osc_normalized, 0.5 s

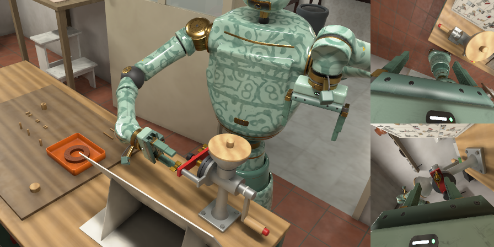R 588 -72 176, 26 97 0, -28 7 -96, 58. L 528 266 379, 0 0 -100, 0 -100 0, 110. Base. Camera 1316 300 879, -74 -35 -57, -45 89 4

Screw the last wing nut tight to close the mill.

[-0.004, -0.005, 0.197, -0.080, -0.303, 0.000, -0.05, 0.000, 0.000, 0.000, 0.000, 0.000, 0.000, -1.00, 0.000, 0.000, 0.000]
